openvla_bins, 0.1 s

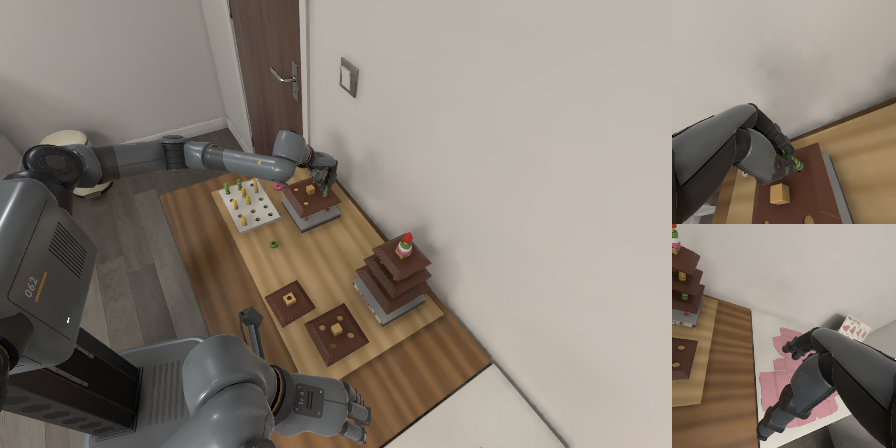R -23 282 505, -5 64 76, 100 8 0, 96, tips 17 -13 122, 29 106 123, 6 107 125, -18 107 121. L -31 -125 1030, 2 63 78, -70 56 -44, 5, tips 17 -33 124, 24 -55 125, 6 -55 124, -13 -41 60. Base. Camera 1664, 5 -64 -77

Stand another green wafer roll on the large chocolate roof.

128 128 129 128 128 128 255 128 128 128 128 128 128 128 128 128 128 128 128 128 127 128 128 128 128 16 128 130 128 128 126 128 128 127 127 128 128 128 128 128 128
